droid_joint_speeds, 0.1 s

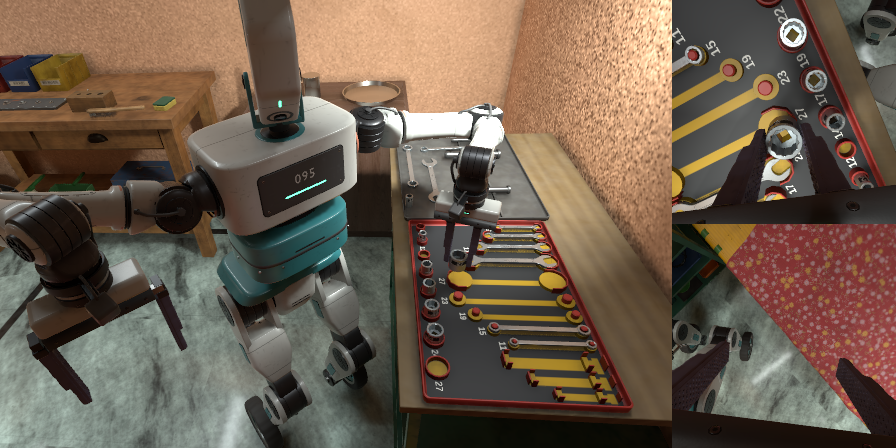R joints 19 112 5 116 -59 102 -153, 299 -411 258, 0 0 -100, 0 -100 0, 128. L joints 77 66 -69 127 -89 101 0, 352 270 97, -1 1 -100, -87 -49 0, 40. Torso joints 342. Base. Camera 773 -359 787, -64 44 -63, 60 80 -5

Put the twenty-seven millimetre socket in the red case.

[-0.01, 0.00, 0.00, 0.00, 0.00, 0.00, 0.00, 0.00, 0.10, -0.96, -0.12, -0.63, -0.18, 0.12, 0.26, 0.76, 0.000, 0.000, 0.000, 0.00]
